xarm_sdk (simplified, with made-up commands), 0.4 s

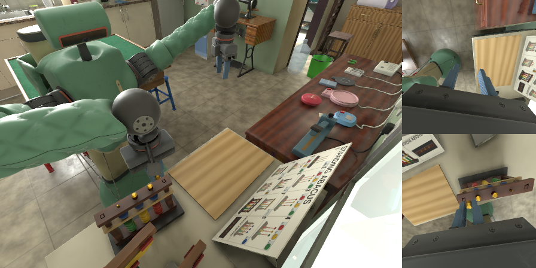R 612 -190 242, 1 0 -100, -32 -95 -1, 14. L 526 281 312, 0 0 -100, 86 -51 0, 44. Camera 877 -355 675, -41 58 -70, 81 58 0
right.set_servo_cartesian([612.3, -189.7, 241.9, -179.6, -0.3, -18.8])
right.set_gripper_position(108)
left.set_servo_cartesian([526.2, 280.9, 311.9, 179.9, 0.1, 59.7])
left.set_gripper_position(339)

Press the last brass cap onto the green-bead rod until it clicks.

right.set_servo_cartesian([571.0, -287.2, 239.5, -179.9, -0.1, -18.9])
right.set_gripper_position(0)
left.set_servo_cartesian([525.8, 279.8, 312.3, 179.9, 0.0, 59.7])
